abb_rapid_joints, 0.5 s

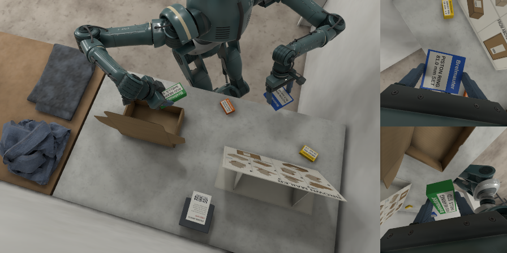R joints 79 118 -61 124 134 -96 107, 221 -385 1081, 2 49 -87, -100 5 1, 52. L joints 76 22 -75 115 61 -101 82, 428 32 964, 35 -3 -94, -6 -100 0, 90. Torso joints 383. Base. Camera 631 -531 1951, -28 17 -94, 56 83 -2
T_ROB_R: MoveAbsJ [78.9,117.6,-61.1,123.6,133.7,-95.9,107.0], vmax, fine, tool0;
T_ROB_R: g_MoveTo 52.0;
T_ROB_L: MoveAbsJ [75.6,22.5,-75.1,115.4,60.6,-101.5,81.8], vmax, fine, tool0;
T_ROB_L: g_MoveTo 89.7;
Set_torso [382.6];
Set_base [0.0,0.0,0.0];

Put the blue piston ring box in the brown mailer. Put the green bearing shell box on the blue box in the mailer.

T_ROB_R: MoveAbsJ [78.8,117.4,-60.8,123.6,133.8,-96.0,107.3], vmax, fine, tool0;
T_ROB_R: g_MoveTo 50.1;
T_ROB_L: MoveAbsJ [75.6,22.8,-75.1,115.5,60.6,-101.4,81.7], vmax, fine, tool0;
T_ROB_L: g_MoveTo 86.9;
Set_base [-30.9,-13.4,-9.4];
